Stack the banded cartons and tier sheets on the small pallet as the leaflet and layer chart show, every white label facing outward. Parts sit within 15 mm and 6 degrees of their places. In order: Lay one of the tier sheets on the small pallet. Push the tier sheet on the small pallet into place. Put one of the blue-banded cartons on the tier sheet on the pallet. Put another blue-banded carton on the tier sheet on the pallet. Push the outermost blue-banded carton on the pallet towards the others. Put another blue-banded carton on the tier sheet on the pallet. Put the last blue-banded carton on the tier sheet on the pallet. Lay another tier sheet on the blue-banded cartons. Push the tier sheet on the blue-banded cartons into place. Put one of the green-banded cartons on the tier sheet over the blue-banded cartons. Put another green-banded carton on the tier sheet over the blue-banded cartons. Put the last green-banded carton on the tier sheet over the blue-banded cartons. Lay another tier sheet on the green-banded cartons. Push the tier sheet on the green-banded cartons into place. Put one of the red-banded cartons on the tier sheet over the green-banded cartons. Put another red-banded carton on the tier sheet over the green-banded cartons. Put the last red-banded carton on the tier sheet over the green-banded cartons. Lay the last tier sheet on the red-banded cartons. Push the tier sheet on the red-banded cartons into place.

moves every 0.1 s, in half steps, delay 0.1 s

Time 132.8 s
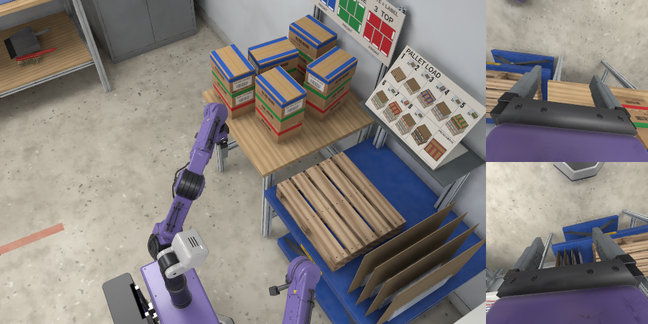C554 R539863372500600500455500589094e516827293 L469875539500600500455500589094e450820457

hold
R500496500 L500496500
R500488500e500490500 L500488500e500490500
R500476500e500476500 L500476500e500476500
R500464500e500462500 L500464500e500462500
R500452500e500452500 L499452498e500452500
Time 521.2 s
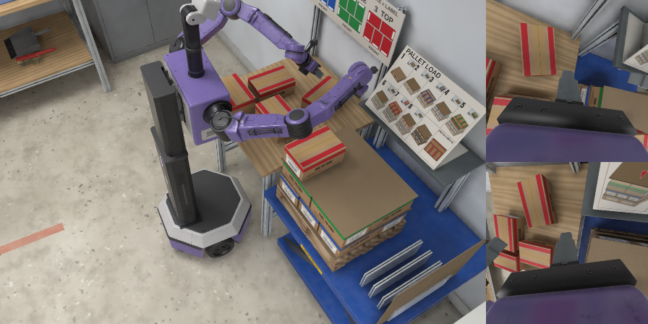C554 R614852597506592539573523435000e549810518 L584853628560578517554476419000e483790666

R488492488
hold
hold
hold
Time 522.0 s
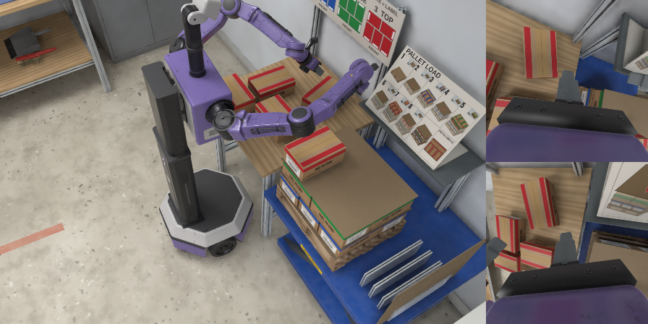C554 R613851595506592539573523435000e548810517 L583851627561577518554476419000e484790666

hold
hold
hold
Le503508507
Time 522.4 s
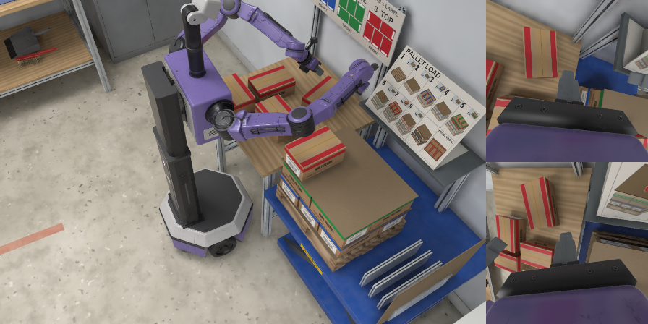C554 R613851596506592539573523435000e548810517 L583852627561577517554476419000e484790666

Le510530524
Le519554540
Le522572547
L501500502e522578543
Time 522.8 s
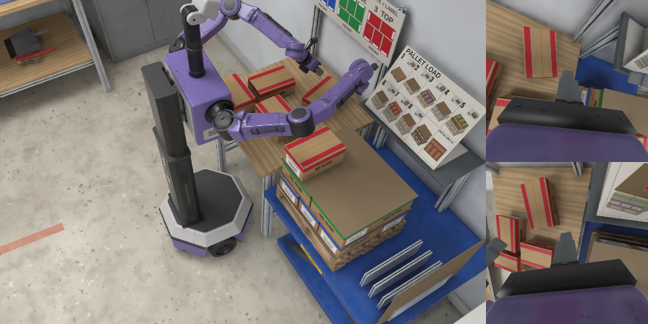C554 R613851595506592539573523435000e548810517 L583851627561578517553476419000e485793669

Le522584536
Le520584528
Le517576521
L501500502
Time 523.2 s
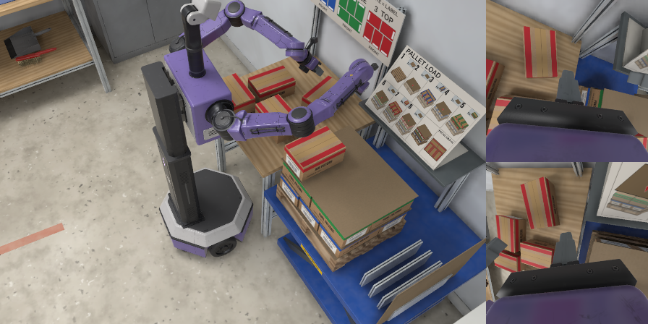C554 R613851596506592539573523435000e548810517 L583851627561578517553476419000e489810676

hold
hold
hold
R500500511502500499500 L499500509502498499500
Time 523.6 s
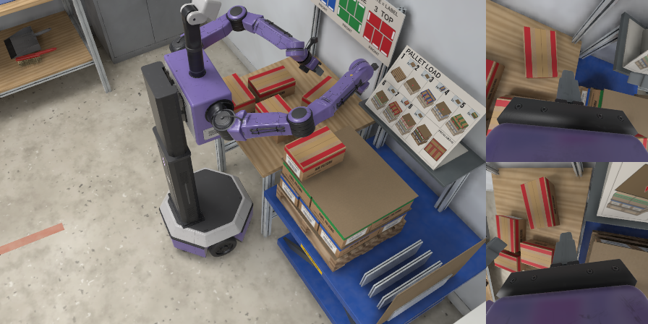C554 R613851596506592539573523435000e548810517 L583851627561578517554476419000e490813677

R500500526505500496500 L499500524506498498500
R500498552508498492500 L497498551512494497500
R498498579512498486500 L497496577517490495500
R498496605516496482500 L497496603522486495500
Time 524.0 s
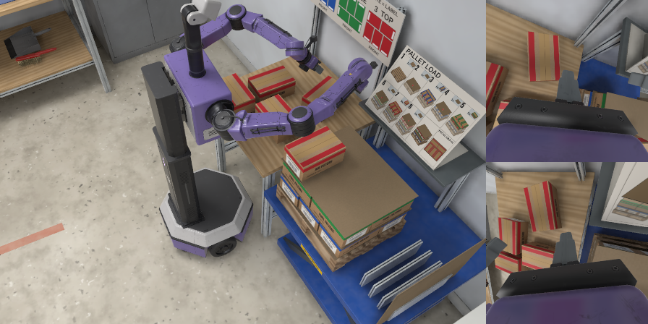C554 R613851600508590542574523436000e549811519 L583851632561576522555479419000e489812678

R500498624519496479500 L498496624526484494500
R500496630520496481500 L502496634527482493500
R500498630520498481500 L506498638527482493500
R499504617518498482500 L511506630524484494500
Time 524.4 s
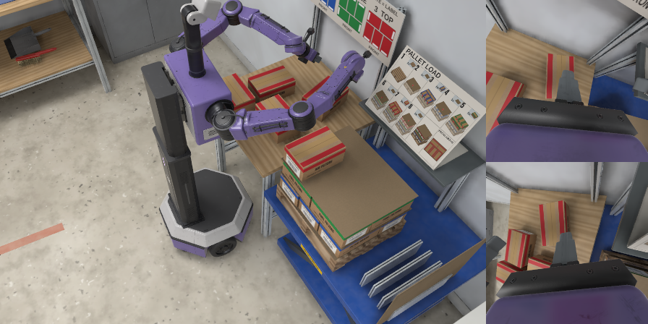C554 R613851623517584552578521441000e551813530 L583851655561568540562489423000e484809685

R500518600516498482500 L512516616520486496500
R500538574514498488500 L512538590516488496500
R502560551511498491500 L509560563511492495500
R501584528 L506584534
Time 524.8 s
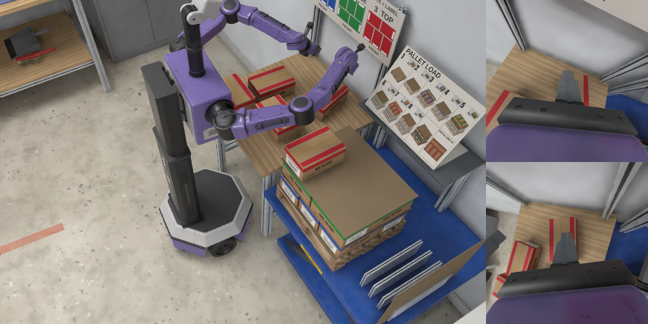C554 R613856637523578559580519443000e551817537 L585856672560562550568495426000e482812688

R501600513 L502598514
R500610504 L500608504
R500612500 L500612500
R500614500 L500614500
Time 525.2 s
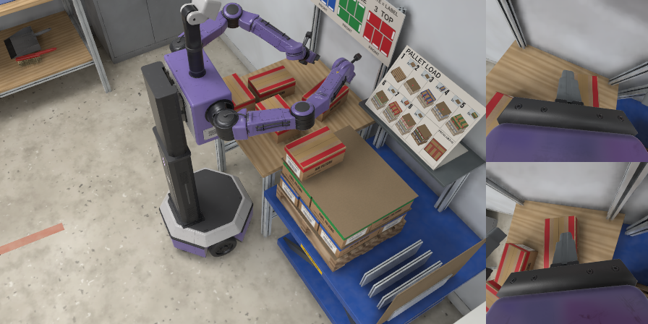C554 R613873639524577560580519444000e552826537 L586873674560561552568495427000e484820689

R500612500 L499612498
R500602500 L497602499
R499588498 L499590498
R499566498 L498566501
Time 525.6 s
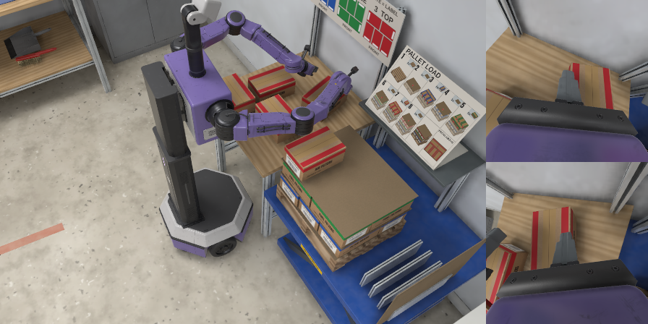C554 R613891639523577560581519444000e552834539 L586890674560561552568495427000e486829688

R499544498 L497546499
R500524500 L499522498
L499510498
hold
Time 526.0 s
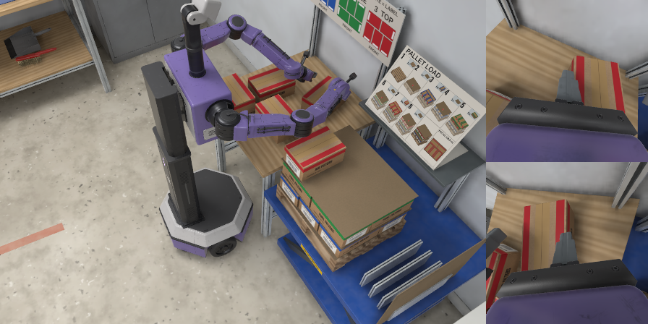C554 R613897639524576560581519444000e552837539 L586896674560561552568495427000e486832687

hold
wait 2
Re501490502 L500498500
Re500476504
Re500468506 Le500506500
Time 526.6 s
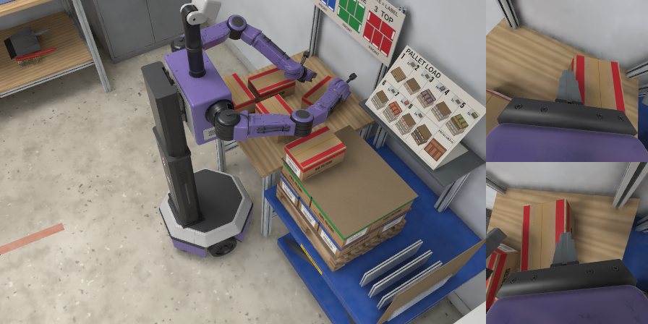C554 R613897639524577560580519444000e552837539 L586896674560561551568495427000e486832687

hold
hold
hold
hold
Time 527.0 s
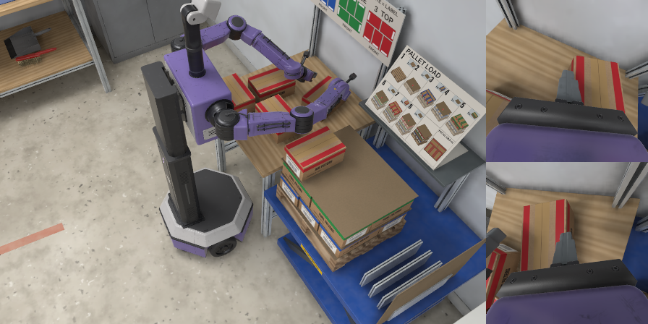C554 R613897639524576560581519444000e552833540 L586896674560561551568495427000e486833687

hold
R500510500500502500500 L500510500
R502522499 L504524500501500502500
R504548498 L506550500
R504566498500502500500 L508568499
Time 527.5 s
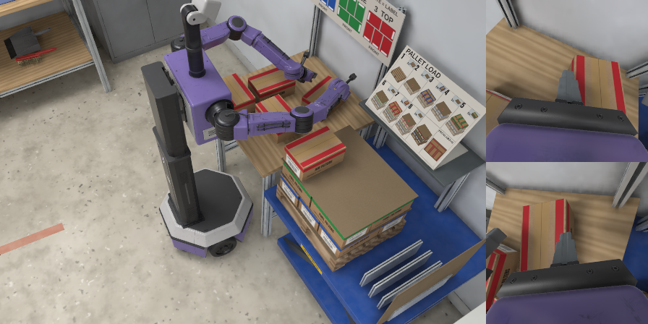C554 R613899639524577560580519443000e552835541 L586898674560562552568495427000e487835686

R501576502 L507576497
R496570506 L508570494500502500500
R494550507 L507550495
R490530506 L506530493
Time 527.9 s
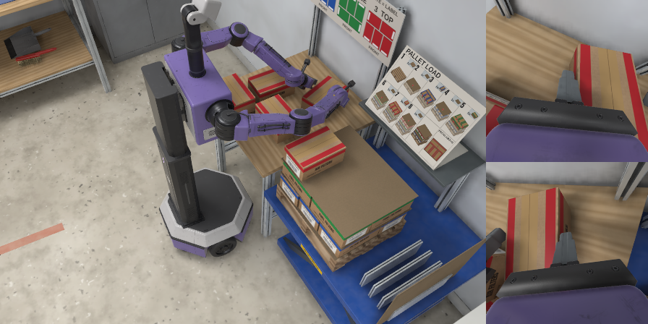C554 R614910639524577560580519443000e551841544 L587910673559562552568496427000e488842682

R486512512 L511512489
R480504519 L516504482
R484500518 L515500483
hold
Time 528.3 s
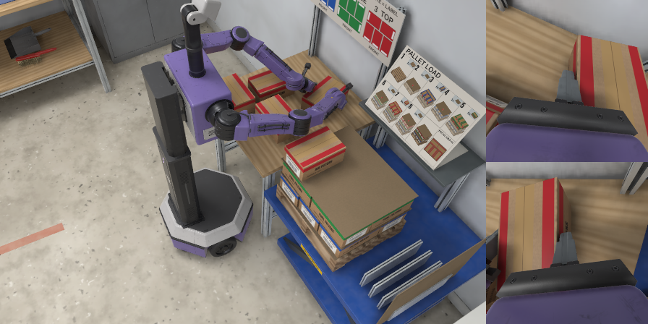C554 R612913640525577559579518442000e551842545 L589913672559562552568496427000e490843679

R485500515
hold
hold
hold
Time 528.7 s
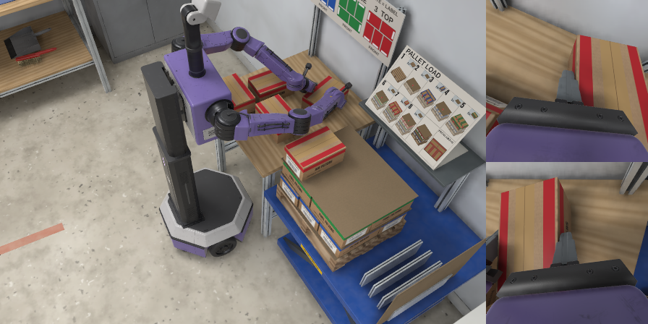C554 R612913640526577558579517441000e551841545 L589913672559562552568496427000e490843679

R486492512 L508490488
R486482512 L508480488
R484460513 L508458488
R484436513 L506438489
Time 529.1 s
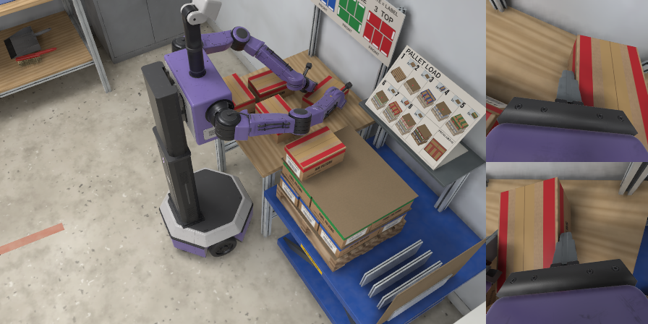C554 R612911640526577558579517441000e551840545 L589911672559562552568497427000e490842680

R482416514 L504416490
R482404514 L504406490
R484400513 L506400489
R486396512 L506398489
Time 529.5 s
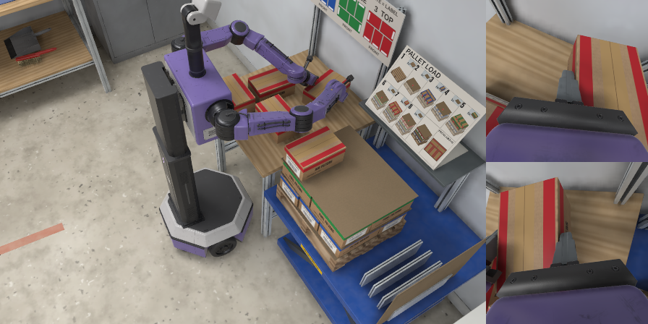C554 R612900640527577558579517441000e552834543 L589899672559562552568496426000e489836682

R484396513 L506396489
R484396513 L504394490
R484396513e495444493 L504396490
R484396513e493448494 L504396490
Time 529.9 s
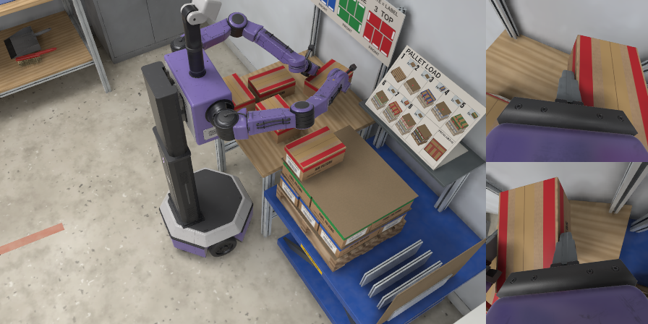C554 R612881640526577558579517441000e552823540 L589881672559562551568496426000e487825685

R484394513 L506396489
R484394513 L504396490
R484394513 L504396490
R484394513 L504396490
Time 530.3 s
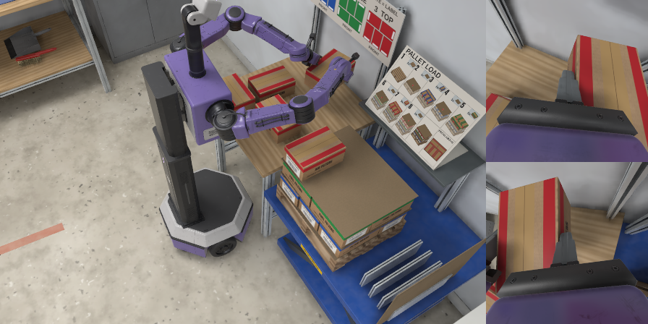C554 R612865640526577558579517441000e551815539 L589865672559562551568496426000e485817686

R484396513 L504396490
R484396513 L504398490
R484396513 L504398490
R482400514505498502500 L504402494500502500500
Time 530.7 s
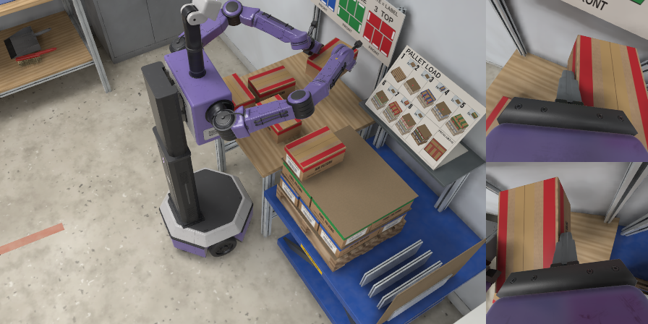C554 R612849640526577558579517441000e549809540 L589848672559562551568496426000e484810685

R473412524505502502500 L503414507500508500500
R463428535508508503500 L501430523499516498500
R449450554509516507500 L498454546499528498500
R439470567512524508500 L497472566499538498500
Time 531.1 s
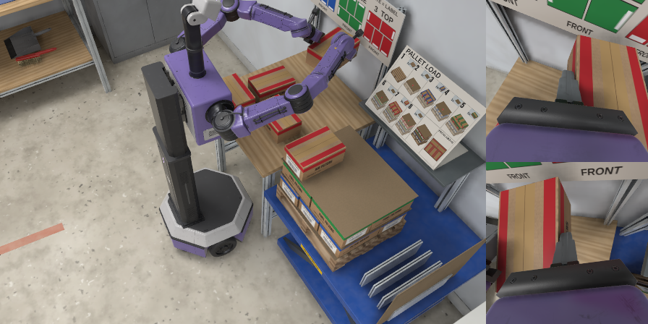C554 R610837643529577558575519436000e547804543 L589836676563562547562496421000e479806689

R433484573515528509500 L498486572500542500500
R434492571515526509500 L497494566500540500500
R446494557513520505500 L498496546500532500500
R459494543510512504500 L500498526499524498500
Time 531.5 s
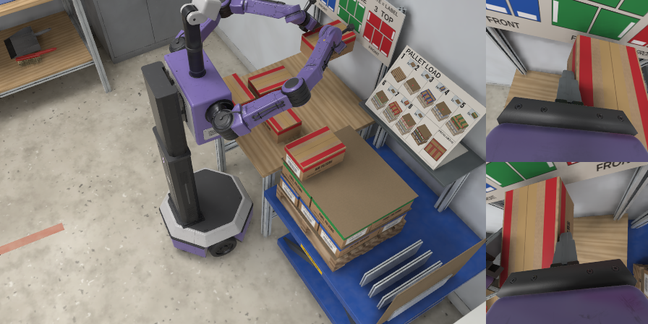C554 R601836653535574557562526426000e544800547 L588835690572562532543496410000e470811699

R472494527 L502496506
R482494518505500502500 L504498494
hold
hold
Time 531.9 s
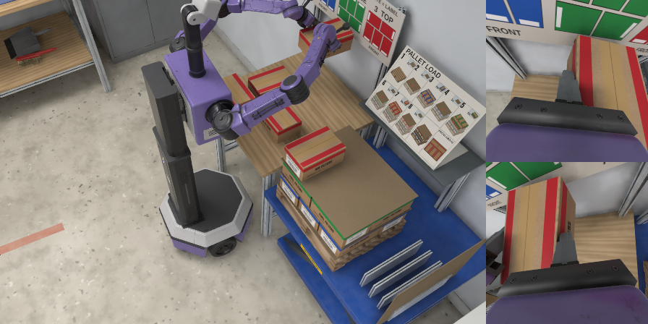C554 R600836655537574556559528424000e544799548 L588835692574562528539496408000e468812701

hold
B497500500
B489500500
B477500502
L496492480502502499500 B465500506
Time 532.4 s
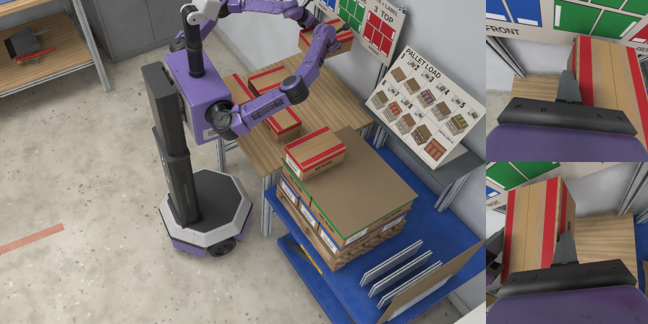C554 R599837653538574556558528423000e539799545 L588836690574562527537496407000e466812699

B453499510
B444499510
B437498509
B433498508
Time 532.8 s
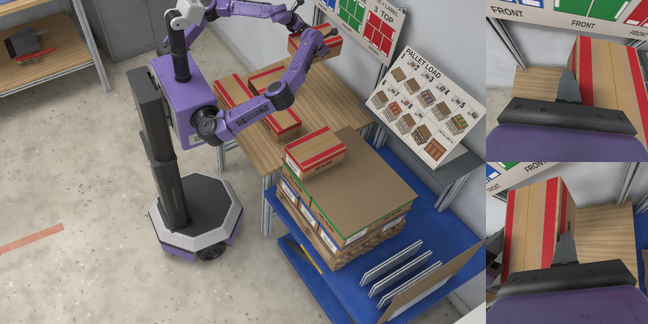C554 R580836645538574556558528424000e520799537 L569835682574562528538496407000e446812690

B430498507
B431498504
B433498504
B439498502
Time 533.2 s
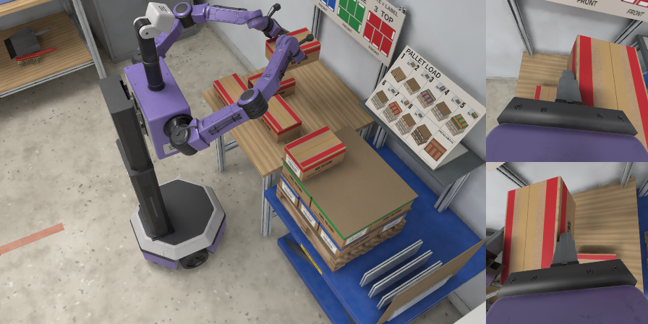C554 R553836635537574557560528425000e495799526 L542835672573561529539496408000e419812679

B446498501
B456498499
B466498498
R492498512 B479498497
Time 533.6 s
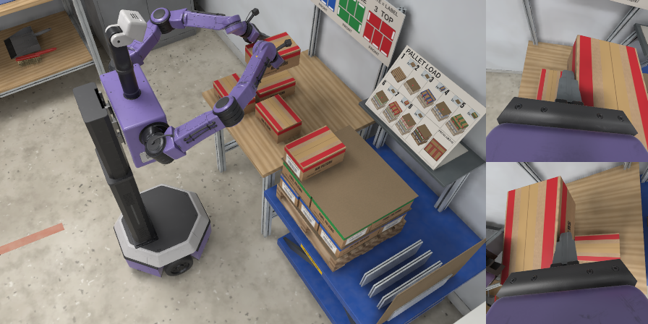C554 R533835627536574557560528425000e478799519 L522834664573561530540496408000e400812671

hold
B499499495
B501499495
B500499493
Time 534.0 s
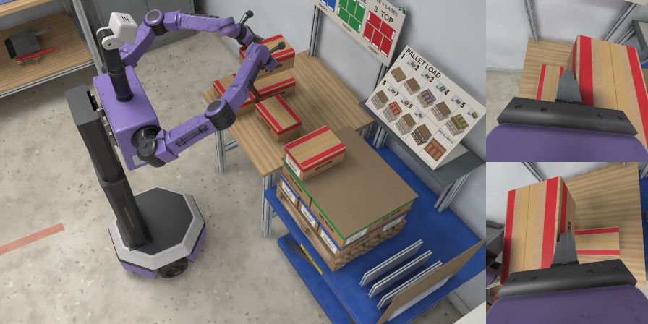C554 R531836624537574557559528425000e476799516 L520835661574561529539496408000e400812669

B500499491
B500499488
B500499486
B500499485
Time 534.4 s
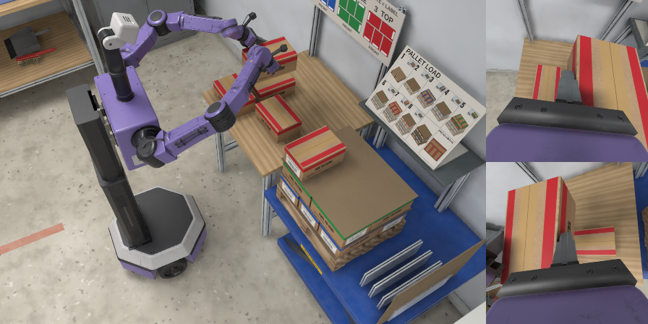C554 R533835619539574555557528423000e475799513 L523834657574561527536496407000e404812668

B500499483
L502498484 B500499482
B500499482
B500499483
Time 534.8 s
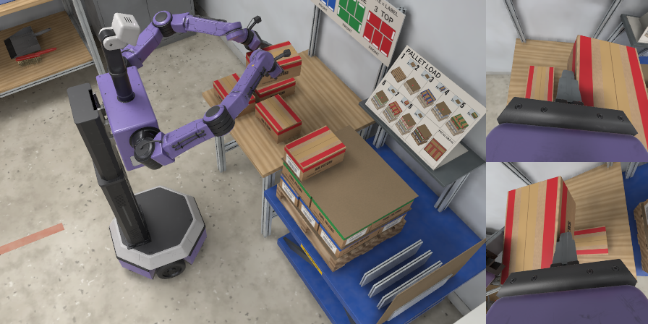C554 R537836612541574554553528420000e473799508 L528835650575561523532496405000e410812667

B500499484
B500498485
B500498487
B500498489
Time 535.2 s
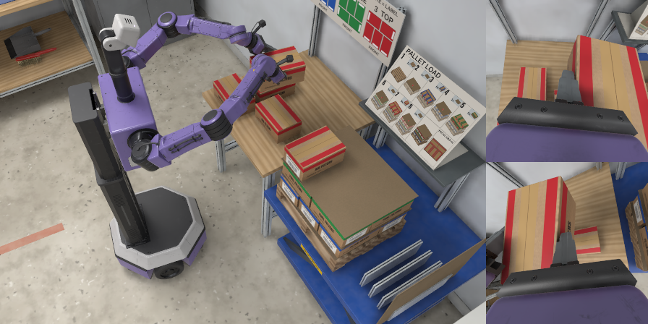C554 R539836604543574552550528418000e471799503 L533835642576561519527496404000e415812665

B500498492
B500498494
hold
B499498498
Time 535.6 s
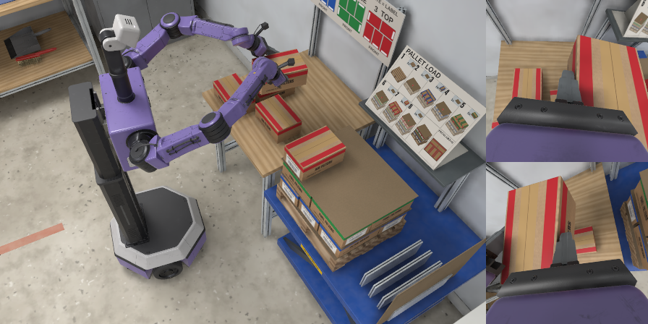C554 R541836600545574551548528417000e470799502 L535835639577561518525496403000e417812664

B500498497
B500498494
B500498491
B500498489
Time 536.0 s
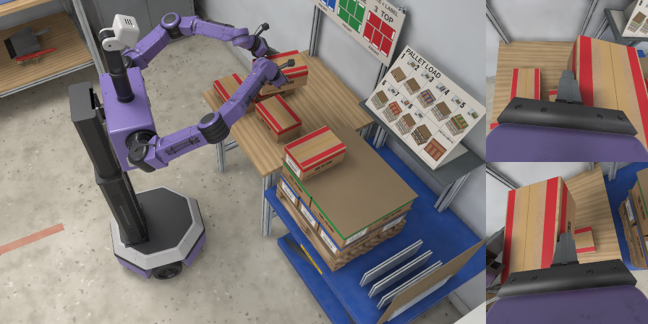C554 R541836599545574550547528416000e470799500 L536835637577561517524496403000e418812663

B500498485
B500498484
B500498483
B501498482
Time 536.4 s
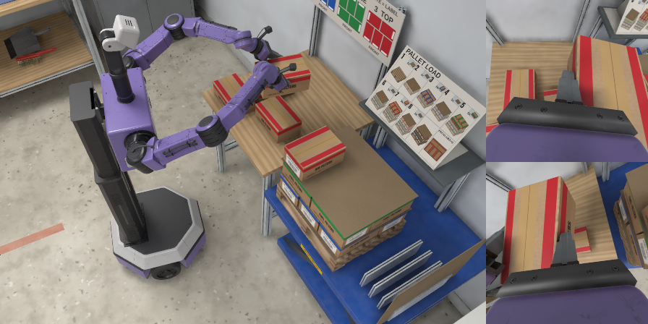C554 R543836591547574548544528415000e467799496 L539835630578561514520496402000e423812661

B501499483
B500499483
B500499484
B500499484
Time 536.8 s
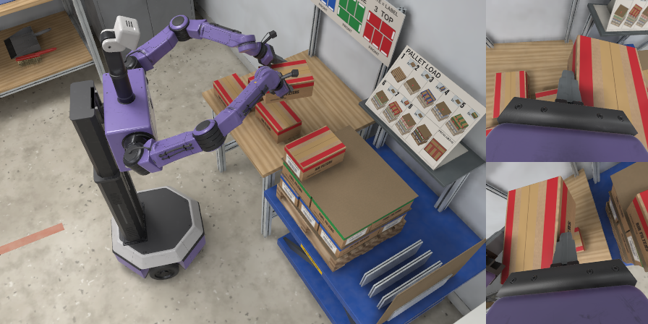C554 R545836583549574546539528412000e465799491 L543835622578562510515496401000e429812658

B500499486
B500499488
B500499490
B500499494
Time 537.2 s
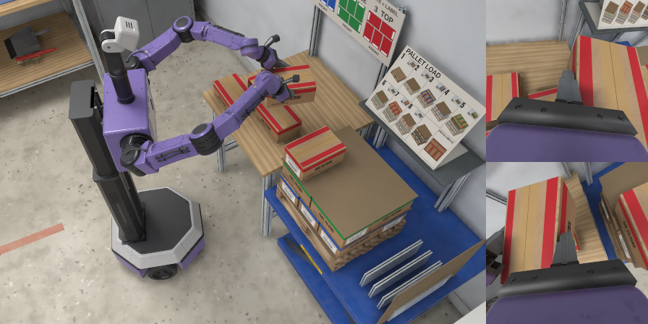C554 R546836576551574544536528411000e463799488 L546835615579561507511496401000e433812656

B500499497
hold
B500499497
B500499495
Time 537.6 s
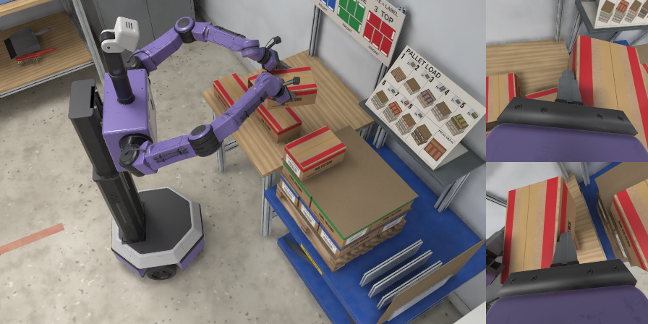C554 R546836574552574543535528411000e462799487 L546835613579561506511496401000e434812656

B500499491
B500499489
B500499487
B500499485
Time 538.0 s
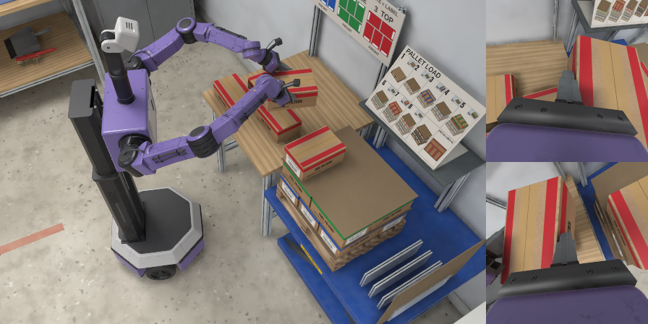C554 R547836570553574542533528410000e460799485 L548835609579561504508496400000e437812654

B500499483
B500499482
B500499482
B500499483
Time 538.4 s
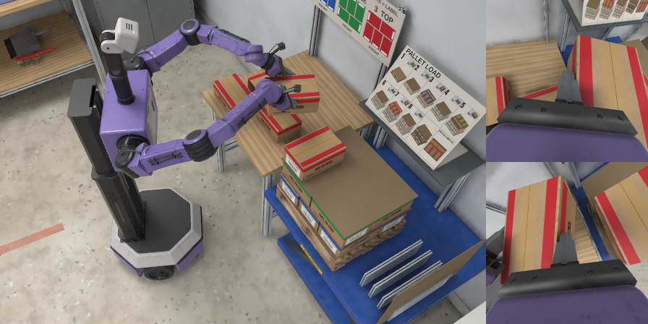C554 R548836562555574540529528408000e457799480 L550835600579561500503496400000e442812650

B500499483
B500499484
B500499486
B500499488
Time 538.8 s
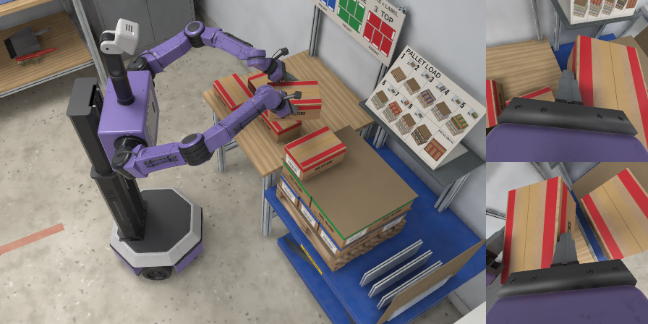C554 R548836553556574537524528407000e454799476 L553835592579561497499496400000e446812647

B500499490
B500499492
hold
B500499498
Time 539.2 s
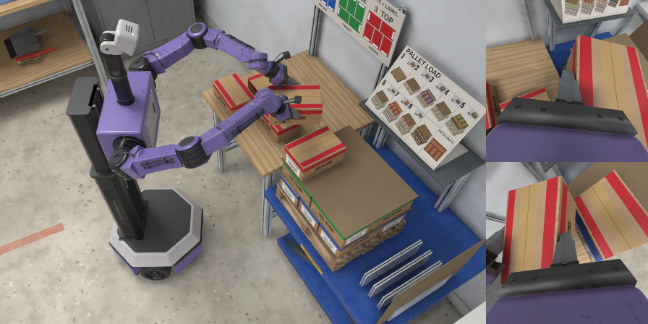C554 R548836548557574536522528407000e452799475 L554835587579561495496496400000e448812645

B500499498
B500499496
B500499493
B500499489
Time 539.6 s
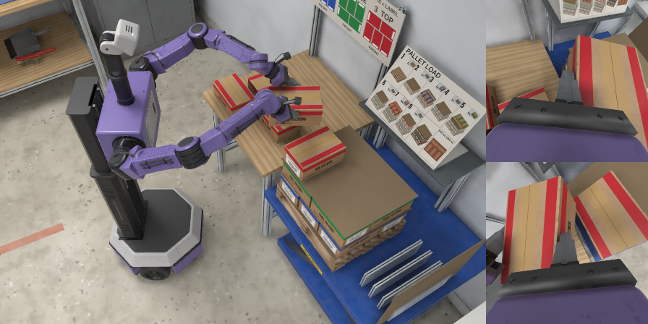C554 R548836547558574535521528406000e451799474 L554835586579561494495496400000e449812645

B501499487
B501499485
B500499485
B500499484
